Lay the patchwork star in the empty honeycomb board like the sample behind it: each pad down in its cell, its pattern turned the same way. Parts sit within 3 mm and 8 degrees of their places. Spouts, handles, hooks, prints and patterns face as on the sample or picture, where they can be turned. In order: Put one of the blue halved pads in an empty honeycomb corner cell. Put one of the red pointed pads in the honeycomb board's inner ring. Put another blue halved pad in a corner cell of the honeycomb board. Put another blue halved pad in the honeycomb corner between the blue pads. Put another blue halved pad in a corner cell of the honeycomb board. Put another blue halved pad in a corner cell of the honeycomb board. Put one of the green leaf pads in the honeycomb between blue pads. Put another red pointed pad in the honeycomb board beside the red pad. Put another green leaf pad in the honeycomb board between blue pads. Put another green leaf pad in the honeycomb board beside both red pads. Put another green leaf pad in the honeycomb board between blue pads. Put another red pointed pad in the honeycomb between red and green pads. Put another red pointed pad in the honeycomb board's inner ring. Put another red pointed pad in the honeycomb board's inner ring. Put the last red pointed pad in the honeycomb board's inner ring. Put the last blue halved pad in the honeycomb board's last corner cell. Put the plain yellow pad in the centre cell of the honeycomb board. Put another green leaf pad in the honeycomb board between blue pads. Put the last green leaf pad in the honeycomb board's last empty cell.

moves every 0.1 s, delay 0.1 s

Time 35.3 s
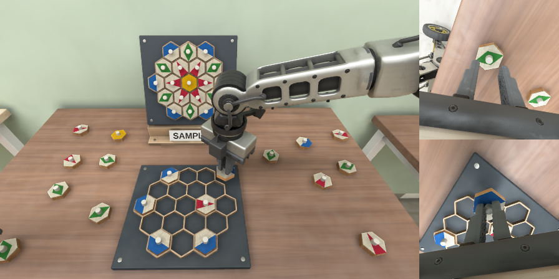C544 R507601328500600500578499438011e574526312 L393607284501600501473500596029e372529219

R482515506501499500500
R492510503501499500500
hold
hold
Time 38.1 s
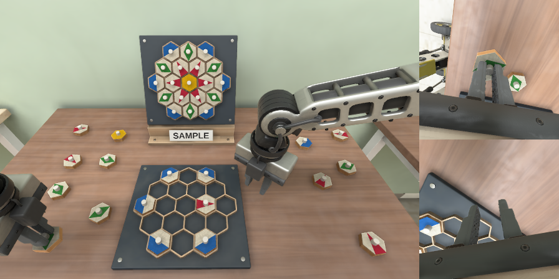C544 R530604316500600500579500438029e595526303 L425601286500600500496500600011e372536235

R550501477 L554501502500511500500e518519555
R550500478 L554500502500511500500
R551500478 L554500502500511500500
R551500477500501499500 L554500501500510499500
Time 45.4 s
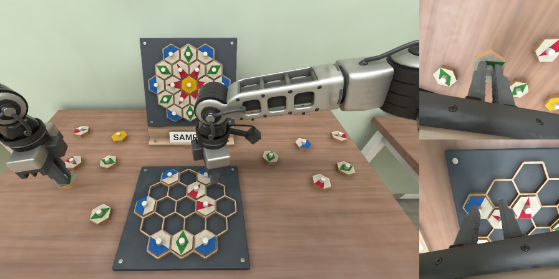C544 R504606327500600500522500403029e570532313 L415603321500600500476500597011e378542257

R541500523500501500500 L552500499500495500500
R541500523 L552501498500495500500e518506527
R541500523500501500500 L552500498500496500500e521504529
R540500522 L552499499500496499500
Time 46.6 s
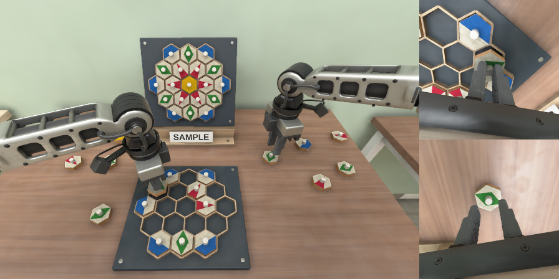C544 R547608352500600500519500402029e595533303 L468608320500600500459500591011e404551286

hold
R500501500
R500506500e498499501 L500503500
R499512500 L500506499
R499514500 L500508499
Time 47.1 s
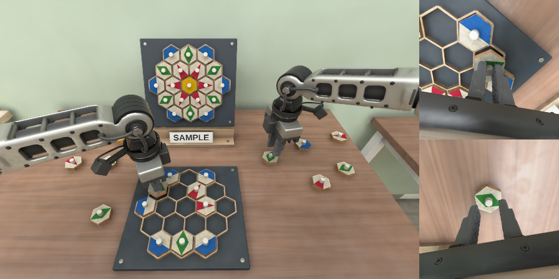C544 R547611352500600500519500402029e595534303 L468610320500600500460500591011e404552286

R500513500 L500508500
R500511500 L500508500
R500509500 L500507500
R500506500 L500504500
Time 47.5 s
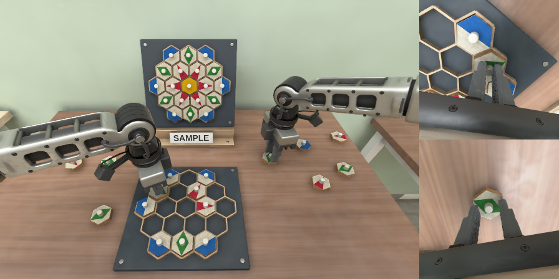C544 R547617352500600500519500402029e594537304 L468613319501600500460500591011e404554285

R500502500 L500501500
hold
R500500500500500500471 L500500500500500500518
hold
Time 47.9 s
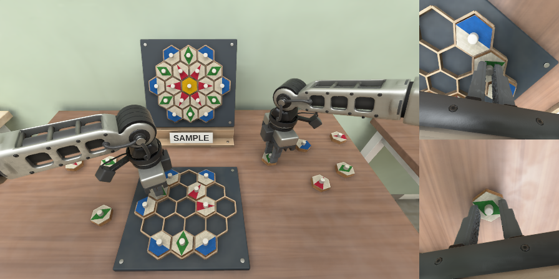C544 R547617352500600500519500402029e594537304 L468614319500600500460500591011e404554285

hold
hold
R500498500 L500499500
R500487500 L500492500
R498475499500501500500 L497484499
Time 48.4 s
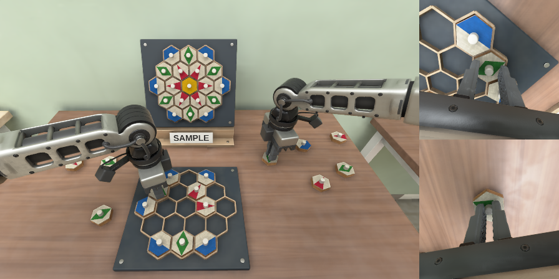C544 R547617352500600500519500402011e594537303 L468613319500600500460500592029e404554285

R490470493500505500500 L483483493
R479472485500509500500 L467487486
R469481477500512500500 L457493483500499500500
R462492472500513500500 L454498482500498500500
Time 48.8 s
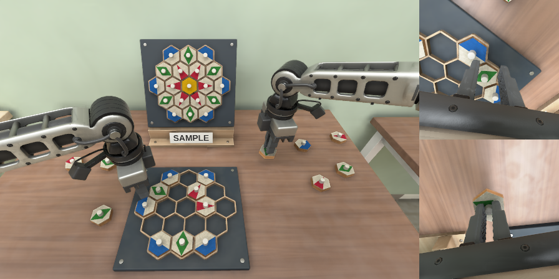C544 R540604347500600500509500400011e595532303 L458607315501600500459500591029e397551281

R460498471499514500500 L455501481
R459500471500515500500 L459502482500499501500
R459501470500515500500 L468505487500498501500
R459501470500514501500e475497512 L478507491
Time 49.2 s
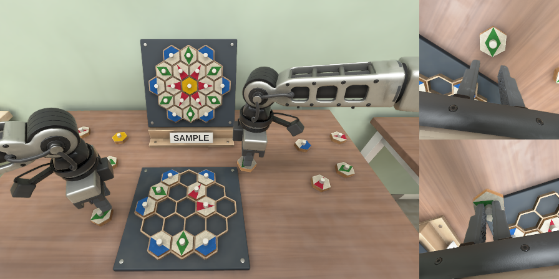C544 R523603334501600500488500401011e588531307 L439607307500600501457499590029e383547265

R462503472500515501500e473498511 L488505495
R466506475500515500500e473502509
R475511482500512500500
R485514490500510500500
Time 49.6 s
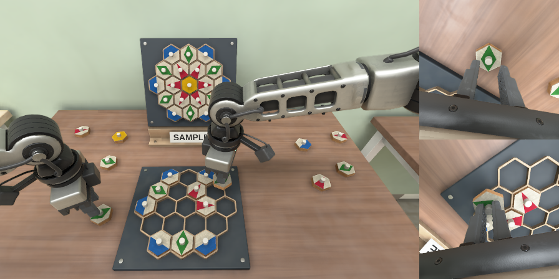C544 R507605322500600500467500406011e576530311 L435608305500600501456499590029e380546259

R494510496499506501500
hold
R500500500
hold
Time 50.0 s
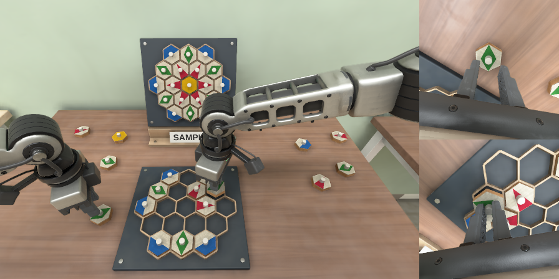C544 R504608320500600500460499408011e573533312 L435608305500600501456499590029e380546259

R500501500 L500501500
R500503500 L500507500
R500506501 L500513500
R500508501 L500514500
R500508500500501500500 L500512500
